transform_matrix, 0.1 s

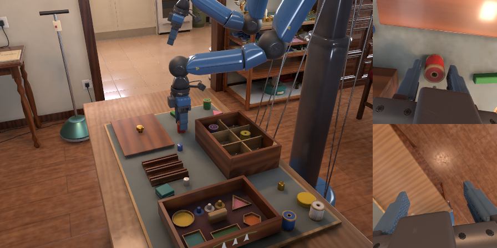R 471 -343 1022, 32 -10 -94, -31 -95 0, 94. L 527 123 828, 0 0 -100, 9 -100 0, 46. Base. Camera 726 1176 1436, -18 -85 -50, -98 21 -2
right matrix: 0.897 -0.306 0.320 0.471 -0.287 -0.952 -0.105 -0.343 0.337 0.002 -0.942 1.022; gripper: 0.094
left matrix: 0.996 0.089 0.001 0.527 0.089 -0.996 0.003 0.123 0.001 -0.003 -1.000 0.828; gripper: 0.046
base: 0.000 0.000 0.000

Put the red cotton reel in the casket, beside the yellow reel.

left matrix: 0.996 0.089 0.001 0.527 0.089 -0.996 0.003 0.122 0.001 -0.003 -1.000 0.828; gripper: 0.029
